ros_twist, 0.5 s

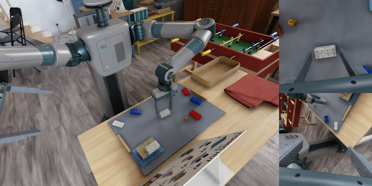R 510 -444 386, -33 66 -67, 23 -63 -74, 128. L 522 68 50, 0 0 -100, -13 -99 0, 78. Camera 989 -353 732, -66 38 -65, 57 82 -10

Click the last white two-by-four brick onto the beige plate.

right_twist: {linear: {x: 0.000, y: 0.000, z: 0.000}, angular: {x: 0.00, y: 0.00, z: 0.00}}
right_gripper: {position: 0.128}
left_twist: {linear: {x: 0.000, y: 0.000, z: -0.026}, angular: {x: 0.00, y: 0.00, z: 0.00}}
left_gripper: {position: 0.078}
